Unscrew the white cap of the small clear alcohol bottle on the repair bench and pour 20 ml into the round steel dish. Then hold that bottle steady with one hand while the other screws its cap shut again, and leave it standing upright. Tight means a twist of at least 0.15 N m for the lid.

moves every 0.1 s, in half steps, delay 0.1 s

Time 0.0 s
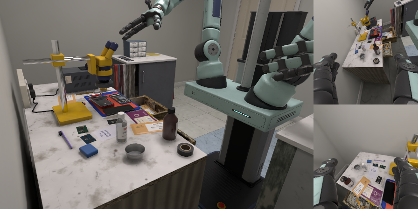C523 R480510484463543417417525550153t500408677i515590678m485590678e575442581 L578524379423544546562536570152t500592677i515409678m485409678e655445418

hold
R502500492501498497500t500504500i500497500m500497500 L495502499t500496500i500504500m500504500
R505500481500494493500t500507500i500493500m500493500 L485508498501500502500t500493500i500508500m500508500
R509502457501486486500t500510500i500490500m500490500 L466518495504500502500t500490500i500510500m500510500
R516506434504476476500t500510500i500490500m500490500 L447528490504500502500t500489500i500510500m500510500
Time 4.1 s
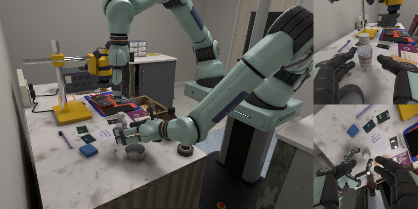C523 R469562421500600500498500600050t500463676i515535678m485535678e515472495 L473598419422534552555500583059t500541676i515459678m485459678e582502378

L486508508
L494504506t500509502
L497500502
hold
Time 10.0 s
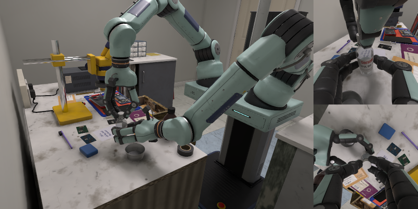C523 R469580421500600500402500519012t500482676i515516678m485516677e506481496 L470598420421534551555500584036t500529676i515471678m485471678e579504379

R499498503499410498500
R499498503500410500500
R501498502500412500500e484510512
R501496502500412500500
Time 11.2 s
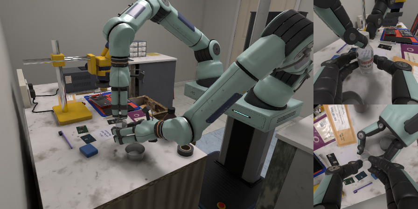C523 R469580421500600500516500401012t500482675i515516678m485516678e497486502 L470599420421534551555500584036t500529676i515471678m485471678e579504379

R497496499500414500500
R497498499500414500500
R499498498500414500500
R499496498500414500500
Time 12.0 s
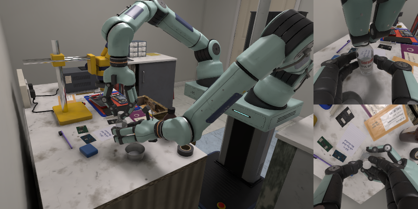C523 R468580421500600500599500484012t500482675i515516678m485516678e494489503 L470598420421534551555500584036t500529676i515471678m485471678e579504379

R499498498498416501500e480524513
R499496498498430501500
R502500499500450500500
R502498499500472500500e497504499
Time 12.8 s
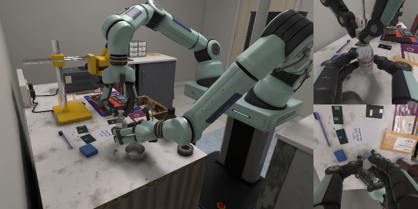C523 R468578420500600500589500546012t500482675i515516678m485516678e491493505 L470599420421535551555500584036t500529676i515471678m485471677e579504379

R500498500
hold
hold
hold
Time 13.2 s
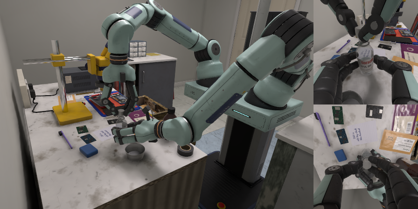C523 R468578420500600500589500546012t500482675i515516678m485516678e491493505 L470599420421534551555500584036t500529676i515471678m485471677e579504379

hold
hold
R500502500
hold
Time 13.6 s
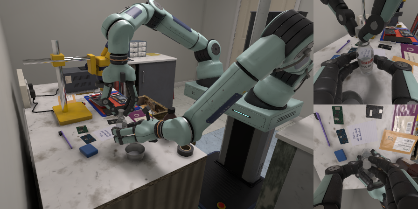C523 R468578420500600500589500546012t500482675i515516678m485516678e491493505 L470599420421534551555500584036t500529676i515471678m485471677e579504379

hold
hold
R500490500
R501478502
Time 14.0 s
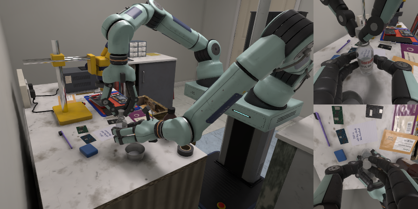C523 R468578420500600500589500546012t500482675i515516678m485516678e491493505 L470599420421534551555500584036t500529676i515471678m485471677e579504379

R503458505495500503500
R506444510490500506500
R510440517482500513500e501450567 L501496502
R517446520479500515500 L501488502
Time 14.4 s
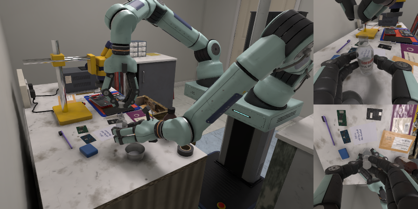C523 R469569422497600495589505545012t500482675i515516678m485516678e492488509 L470599420421534551555500584036t500529676i515471678m485471677e579504379

R518456522478500514500 L500468500502500499500
R516466518480500513500 L504448500505498497500
R511478514485500509500 L512438497511490491500
R508486509491500505500 L518442496519482486500
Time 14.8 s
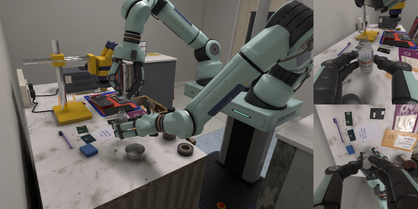C523 R472560425486597480588522543012t500482675i515516678m485516678e493478525 L471591420421535551553497584036t500529676i515471678m485471677e581500380

L521456496525480483500
L521470496526480482500
L523480495525478480500
L523486495525478480500
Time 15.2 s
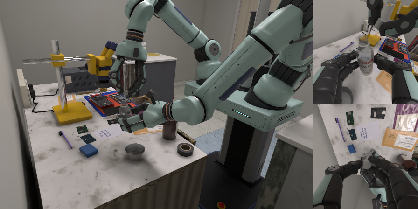C523 R472559426485596477587524543012t500482675i515516678m485516678e494475528 L475583419419536545539476589036t500529676i515471678m485471677e587489383

L521490496525480480500
L520494495525482480500
L521498496526484477500
L520500495526484477500
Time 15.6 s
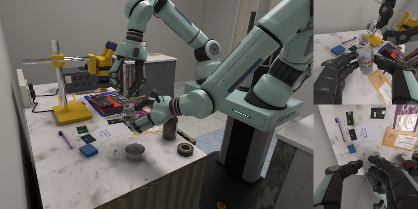C523 R472559426485596477587524543012t500482675i515516678m485516678e494476528 L480581418418540540521455587036t500529676i515471678m485471677e590483385

L518504496526484477500
L517508497525484475500
L517510497525486475500
L517512497527488474500
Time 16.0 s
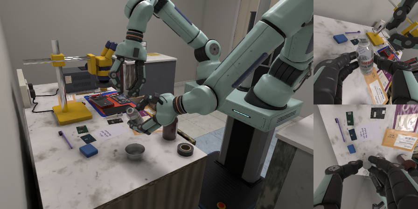C523 R472559426485596477587524543012t500482675i515516678m485516678e494476528 L484582417421547539501437578036t500529676i515471678m485471677e592479386

L517514494527488474500
Rt500525488i500478490m500479491 L516514495527490474500
L514516496527490474500
L514518496527490474500
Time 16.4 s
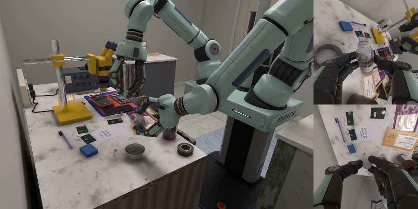C523 R472559426485596477587524543012t500482675i515516678m485516678e494476528 L488585417426552543483424563036t500529676i515471678m485471677e593478386

L516520495527490474500
L516520495527490474500
L512520497523492476500
L510518496521494480500
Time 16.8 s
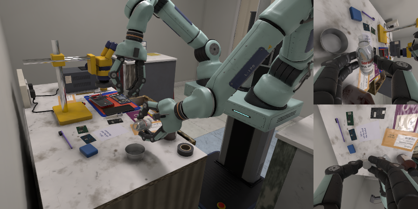C523 R472559426485596477587524543012t500482675i515516678m485516678e494476528 L491590416433556548465418546036t500529676i515471678m485471677e590479388

L508512498515496486500
L506506499508496490500t500471488i500522493m500522493
L503504501504498495500
hold
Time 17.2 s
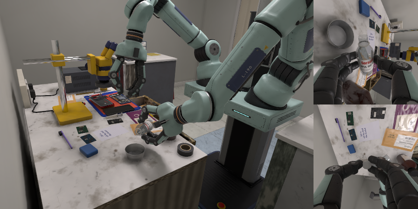C523 R472559426485596477587524543012t500482675i515516678m485516678e494476528 L493592416436558552456418537036t500529676i515471678m485471678e587480389

hold
hold
L500498500
hold
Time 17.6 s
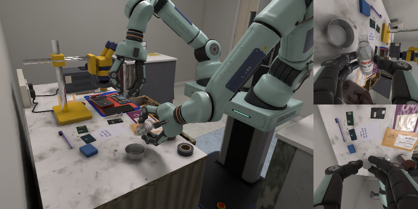C523 R472559426485596477587524543012t500482675i515516678m485516678e494476528 L492593416437557552456418537036t500529676i515471678m485471678e587480389

hold
hold
hold
hold
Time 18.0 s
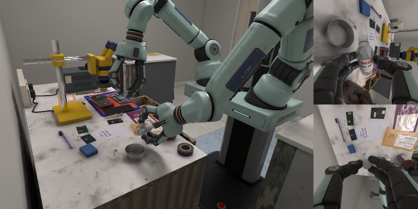C523 R472559426485596477587524543012t500482675i515516678m485516678e494476528 L492592416437557552456418537036t500529676i515471678m485471678e587480389

hold
hold
L498508501507494496500
L497516502511490491500
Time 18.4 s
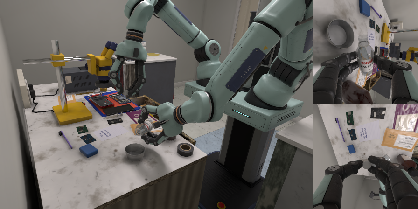C523 R472559426485596477587524543012t500482675i515516678m485516678e494476528 L492592416436557552456418536036t500529676i515471678m485471678e587480389

L495518503513488490500
L495512503513488490500
L494506501513488490500
L494502501510490489500
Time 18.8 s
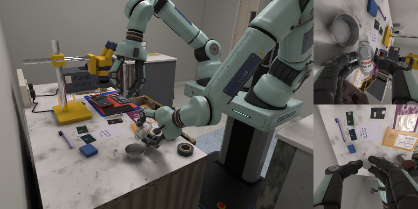C523 R472559426485596477587524543012t500482675i515516678m485516678e494476528 L491596416436557552447419524036t500529676i515471678m485471678e585482389

L494498501507492493500
L497496502506494494500
L499496498
L499496498503498498500
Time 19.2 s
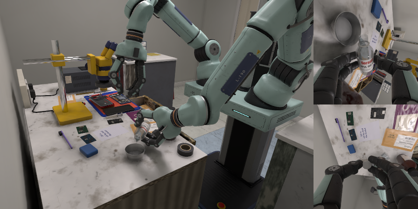C523 R472559426485596477587524543012t500482675i515516678m485516678e494476528 L490596416436557552442421516036t500529676i515471678m485471678e583482390

hold
hold
hold
L498498501502498499500
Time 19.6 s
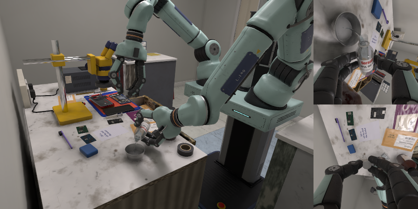C523 R472559426485596477587524543012t500482675i515516678m485516678e494476528 L490595416436557552441421515036t500529676i515471678m485471678e583482390

hold
hold
hold
L500498500502500499500
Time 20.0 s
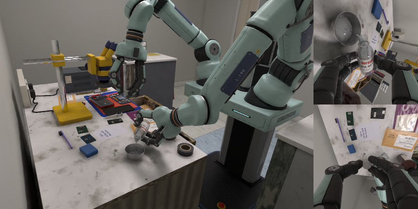C523 R472559426485596477587524543012t500482675i515516678m485516678e494476528 L490595416436557552440421514036t500529676i515471678m485471678e583482390

L500498500501498497500
hold
hold
hold
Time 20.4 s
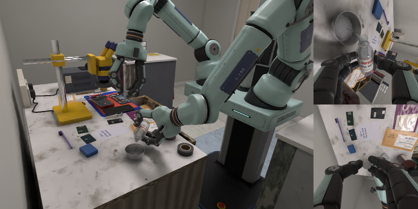C523 R472559426485596477587524543012t500482675i515516678m485516678e494476528 L490595416436558551439422513036t500529676i515471678m485471678e583481391

hold
hold
hold
hold
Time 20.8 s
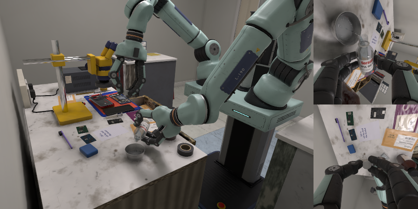C523 R472559426485596477587524543012t500482675i515516678m485516678e494476528 L490595416437558551439422513036t500529676i515471678m485471678e583481391

hold
hold
hold
hold
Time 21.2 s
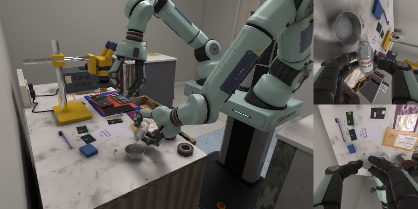C523 R472559426485596477587524543012t500482675i515516678m485516678e494476528 L490595416437558551439422513036t500529676i515471678m485471678e583481391

hold
hold
hold
Rt500524489i500478489
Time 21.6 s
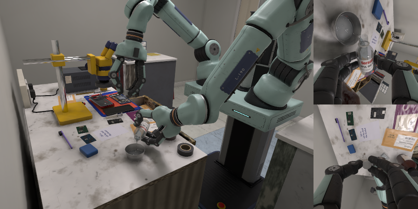C523 R472559426485596477587524543012t500482675i515516678m485516678e494476528 L490595416437558551439422513036t500529676i515471678m485471678e583481391

hold
hold
hold
Rt500522490i500480491m500480492
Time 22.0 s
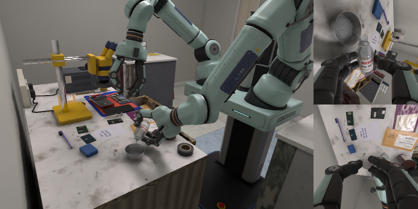C523 R472559426485596477587524543012t500482676i515515677m485516678e494476528 L490595416437558551439422513036t500529676i515471678m485471678e583481391

Rt500517493i500484493m500485494 L500500500502500499500
Ri500485493
hold
L498498501
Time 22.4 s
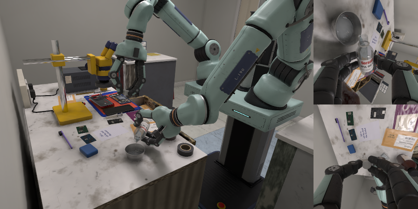C523 R472559426485596477587524543012t500481676i515515677m485516678e494476528 L490595416437558552439422513036t500529676i515471678m485471678e583482391

hold
hold
hold
hold
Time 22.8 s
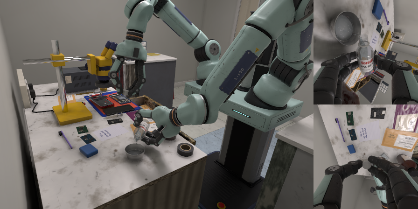C523 R472559426485596477587524543012t500481676i515515677m485516678e494476528 L490595416437558552439422513036t500529676i515471678m485471678e583482391

hold
hold
hold
hold
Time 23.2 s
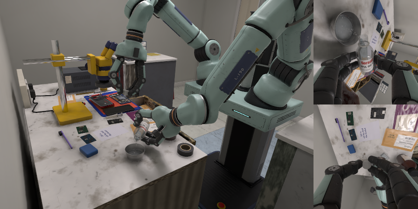C523 R472559426485596477587524543012t500481676i515515677m485516678e494476528 L490595416437558552439422513036t500529676i515471678m485471678e583482391

hold
hold
hold
hold
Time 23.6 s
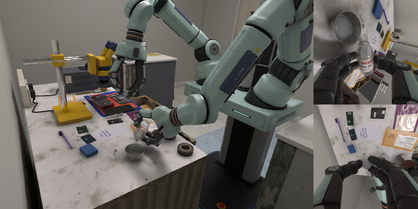C523 R472559426485596477587524543012t500481676i515515677m485516678e494476528 L490595416437558552439422513036t500529676i515471678m485471678e583482391

hold
hold
hold
L500498500502498499500
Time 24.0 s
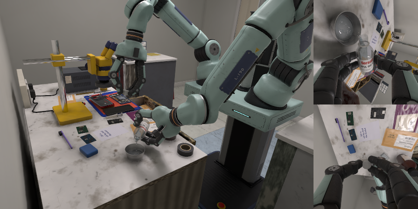C523 R472559426485596477587524543012t500481676i515515677m485516678e494476528 L490595416437558552439422513036t500529676i515471678m485471678e583482391

hold
hold
hold
hold
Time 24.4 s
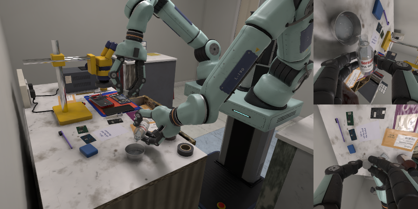C523 R472559426485596477587524543012t500481676i515515677m485516678e494476528 L490595416437557552439422511036t500529676i515471678m485471678e583481391

hold
hold
hold
hold
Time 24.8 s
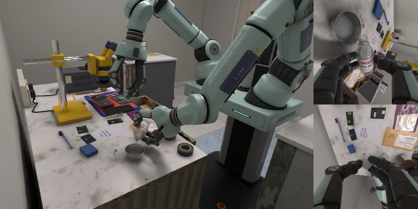C523 R472559426485596477587524543012t500481676i515515677m485516678e494476528 L490595416437557552439422511036t500529676i515471678m485471678e583481391

hold
L500498500502498499500
hold
hold
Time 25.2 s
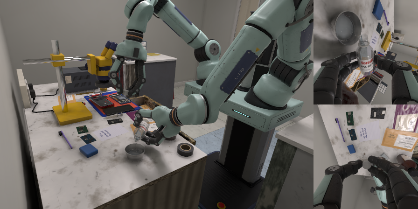C523 R472559426485596477587524543012t500481676i515515677m485516678e494476528 L490595416436557552438422510036t500529676i515471678m485471678e583481391

L498498501502500499500
hold
Ri500485494 L500500500500500500500
L504504500495504503500
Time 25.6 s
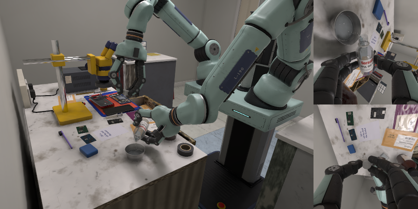C523 R472559426485596477587524543012t500481676i515515677m485516678e494476528 L489594416437557552438422510036t500529676i515471678m485471678e582481391

L507506500489508509500
L509506499487512513500
L508506498485514514500
L508500498486514511500
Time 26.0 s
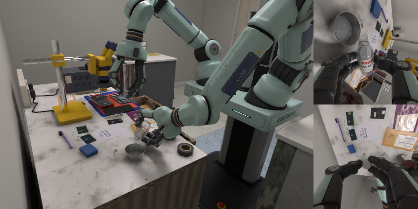C523 R472559426485596477587524543012t500481676i515515677m485516678e494476528 L491596416436557552444420519036t500529676i515471678m485471678e584482390

L508492498487512510500
L506484499487512510500
L506484499489510509500
L504490500494506506500
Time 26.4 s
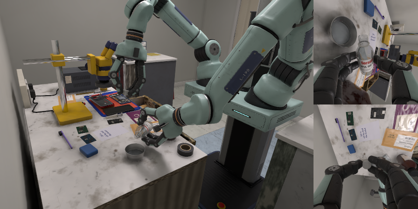C523 R472559426485596477587524543012t500481676i515515677m485516678e494476528 L492594416437557552452418532036t500529676i515471678m485471678e586481389

L502496499
hold
L500500500500500500500
hold
